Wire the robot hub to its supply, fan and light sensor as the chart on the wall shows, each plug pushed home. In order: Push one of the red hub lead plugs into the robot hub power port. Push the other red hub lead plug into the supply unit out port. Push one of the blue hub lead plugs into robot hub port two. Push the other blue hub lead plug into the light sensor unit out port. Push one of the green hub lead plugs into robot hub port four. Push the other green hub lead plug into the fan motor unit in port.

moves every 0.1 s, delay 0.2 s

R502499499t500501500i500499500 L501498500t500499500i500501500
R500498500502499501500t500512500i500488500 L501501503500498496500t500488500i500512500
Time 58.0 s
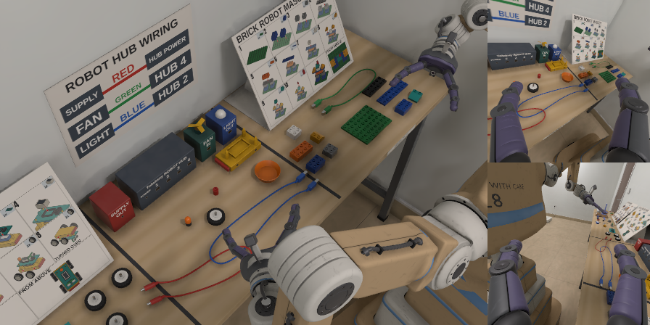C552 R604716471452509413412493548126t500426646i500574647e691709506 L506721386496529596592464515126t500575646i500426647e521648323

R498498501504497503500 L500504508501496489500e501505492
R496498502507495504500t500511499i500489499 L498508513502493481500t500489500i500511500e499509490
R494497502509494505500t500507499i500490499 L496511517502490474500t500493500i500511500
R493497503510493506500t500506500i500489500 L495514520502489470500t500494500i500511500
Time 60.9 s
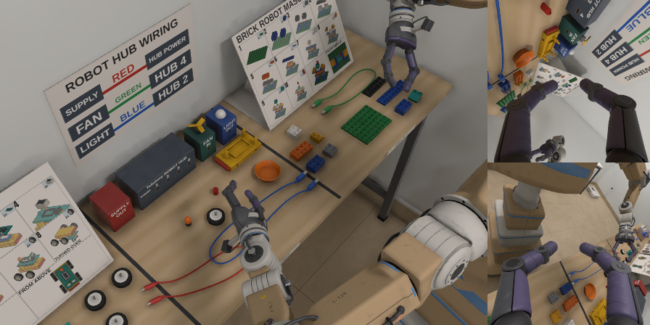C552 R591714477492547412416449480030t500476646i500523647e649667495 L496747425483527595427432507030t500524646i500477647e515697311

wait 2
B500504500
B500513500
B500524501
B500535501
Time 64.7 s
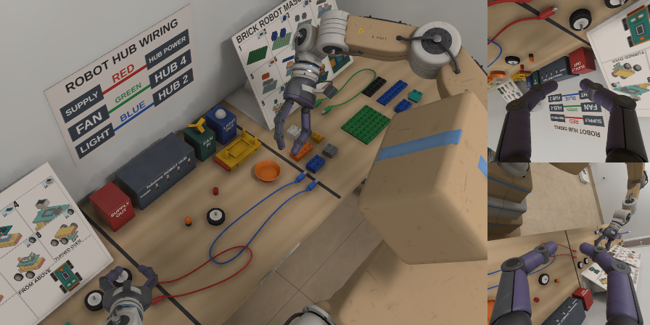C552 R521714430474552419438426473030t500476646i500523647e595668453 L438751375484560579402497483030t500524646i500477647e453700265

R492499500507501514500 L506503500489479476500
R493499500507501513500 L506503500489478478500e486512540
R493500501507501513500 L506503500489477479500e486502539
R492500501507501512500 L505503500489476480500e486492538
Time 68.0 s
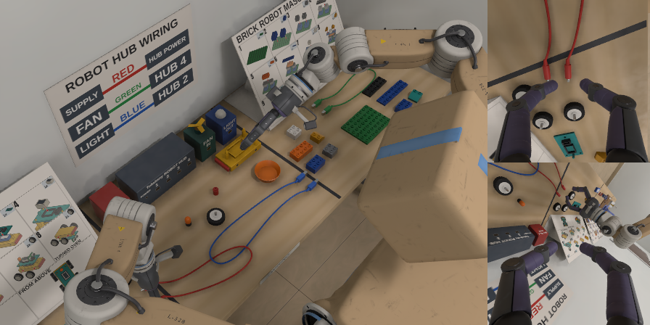C552 R499716433431553450497429429030t500476646i500523647e606673458 L446774374500600500548500412030t500524646i500477647e445682325

L498508498t500491497i500512496
L497512498500501501500t500497499i500505499
L498514498t500491498i500513496
L500515499t500500501i500500501
L500515499501500500500t500503502i500495502
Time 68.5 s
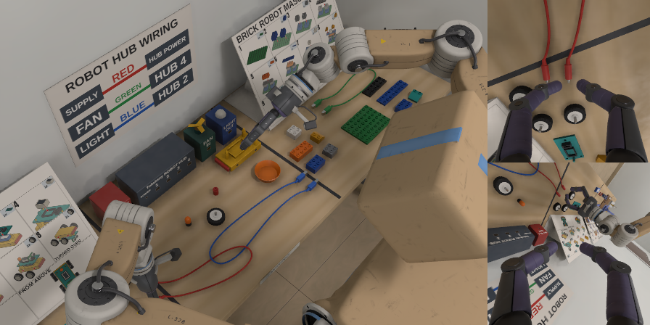C552 R499716433431553450497429429030t500476646i500523647e606673458 L445779373500600499547500412016t500518644i500485644e445685326

L501513499
L501509499
L501505499
R501499500
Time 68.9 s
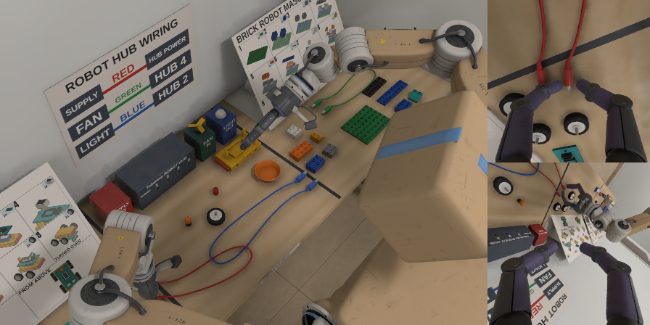C552 R499716433431553450497429429030t500476646i500523647e606673458 L444784374500600500547500412022t500520646i500482646e445689326

hold
Li500498501
Lt500496501i500503501
L501501499
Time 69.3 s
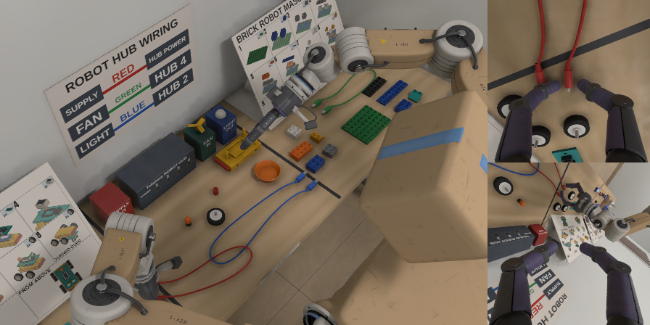C552 R500716434431553450497429429030t500476646i500523647e606673458 L444785373500600500547500412022t500520646i500481646e445689326

L501500499i500504500
L501500500t500494500i500505500
Lt500493499i500505500
Lt500493499i500505500
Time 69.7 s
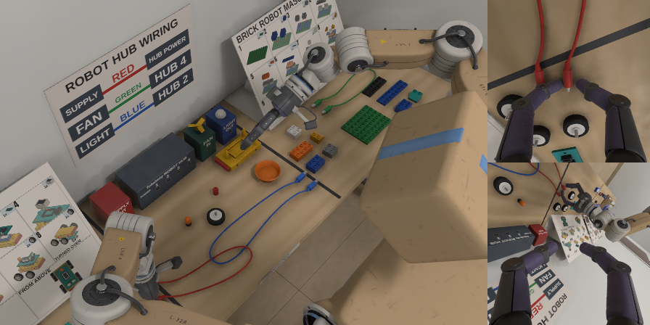C552 R499716433431553450497429429030t500476646i500523647e606673458 L444784373500600500547500412016t500518647i500485646e445689326

Lt500494500i500505500
Lt500499499i500502499
Lt500496498i500507497
Lt500492496i500513494
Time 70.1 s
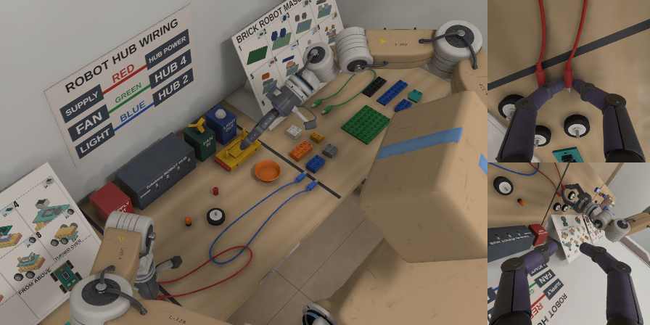C552 R499716433431553450497429429030t500476646i500523647e606673458 L444784374500600500547500412009t500513647i500487647e445689326

L501500499t500490496i500514494
hold
hold
R500499498t500499500i500501500 L501484499
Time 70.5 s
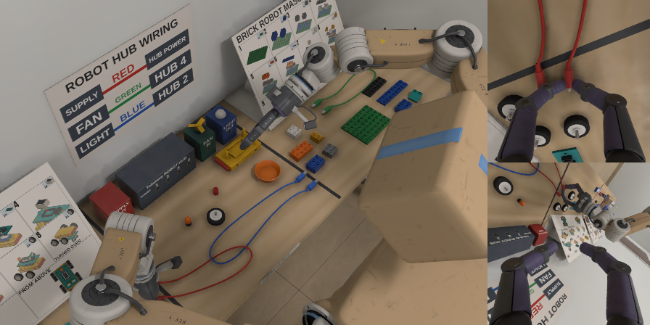C552 R499716433431553450497429429030t500476646i500523647e606673458 L444785374500600500547500412006t500512646i500489646e445689326

R499499497 L501467499
R499498496 L501450500e501466496
R499498495 L502441500e505456499
R498499493 L503436501e509453501
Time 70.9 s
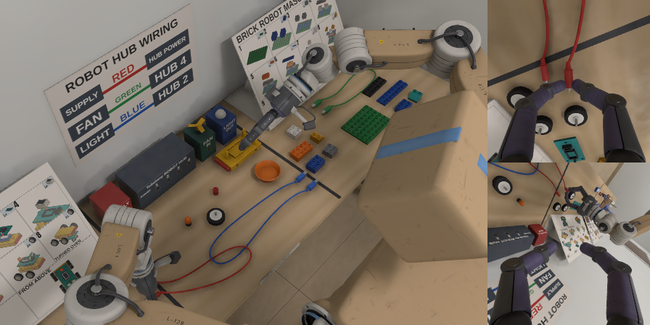C552 R499716433431553450497429429032t500475646i500524647e606673458 L444773374500600501547501412006t500512646i500489646e445682324

R495499491 L505439504501501500500e511456499
R491500487 L509448508508507500500e507467486
R486499482 L515456513517514500500e501481471
R482499476 L520467517523518502500e495498464
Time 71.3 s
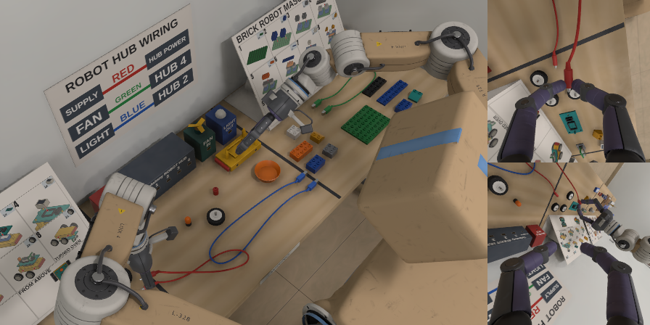C552 R496716429431553450497429429032t500475646i500524647e603673457 L446749376499600506543506410006t500512646i500489646e448664319

R479499473 L522473522526520504500e493508464
R478499472501500500500 L524475525528520506500
R478500473 L525476525528520508500
R480501474 L524478523529519510500
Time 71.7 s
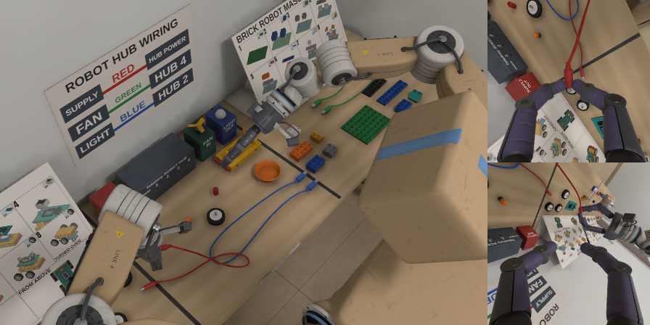C552 R487716419431553450497430429032t500475646i500524647e593673453 L455737385501591541516540410006t500512646i500489646e445665304

R480503474 L522480521529518512500
R481506476 L516485515519511508500
R483509479 L511489510508504503500
R487510484 L507494506
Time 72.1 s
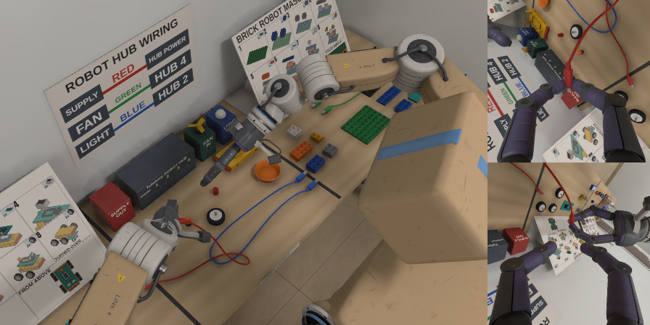C552 R476718407432553450497430429032t500475646i500524647e583675447 L463728395502571571489570430006t500512646i500489646e444672294

R491509489
R496505493
R500501497
hold
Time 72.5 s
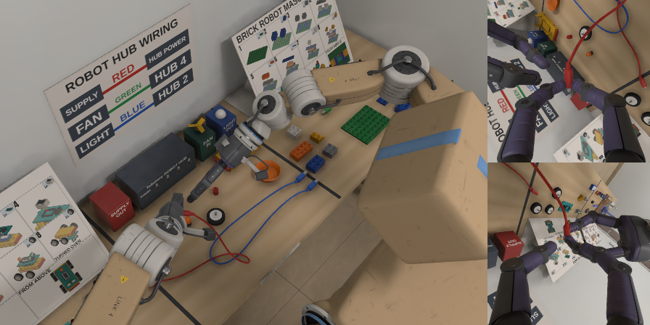C552 R472722403431553450497430429032t500475646i500524647e578677444 L464727396502570571489571430006t500512646i500489646e444671295

hold
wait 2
R501502497500500501500t500503499i500496499
R500506495500500502500t500511497i500484495
R499509493500500502500t500504499i500494498
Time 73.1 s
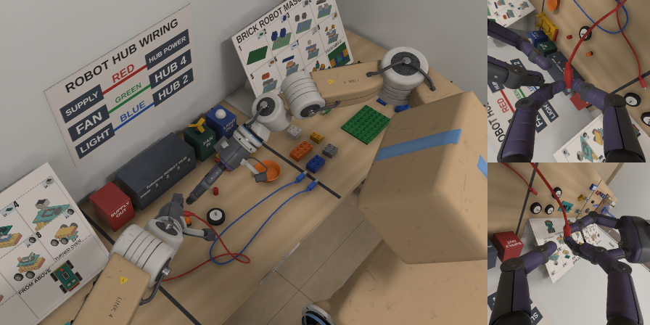C552 R472722403431553451497430429032t500475646i500524647e578678444 L464727396503570571489571430006t500512646i500489646e444671295

R498509493500500502500t500512496i500483494
R498508492t500500501i500500501
R498507492t500507498i500490497
R498505493t500494503i500510504
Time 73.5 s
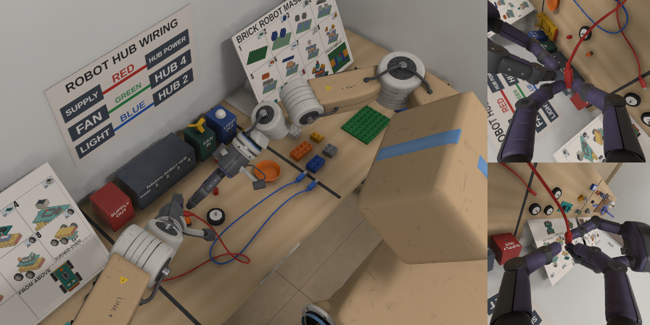C552 R471726400430551450499430429009t500485643i500511643e576681443 L464727396503570571489571430006t500512646i500489646e444672295

R499503495
R500502497500500501500i500513505
Ri500506502
hold
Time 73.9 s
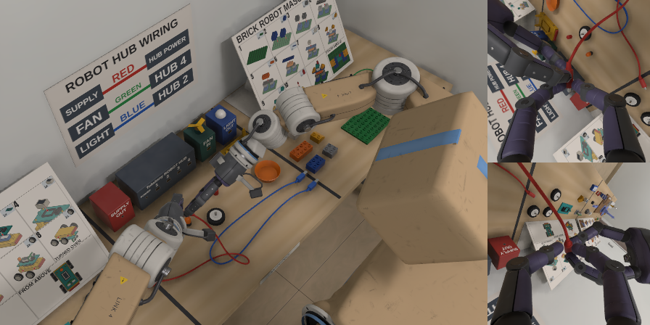C552 R469729398430551450500430429020t500481646i500518646e575683442 L464727396503570571489571430006t500512646i500489646e444671295

R502498500i500500499
hold
Rt500504500i500495500
R502498500t500505500
Re499495499
Rt500505500i500495500
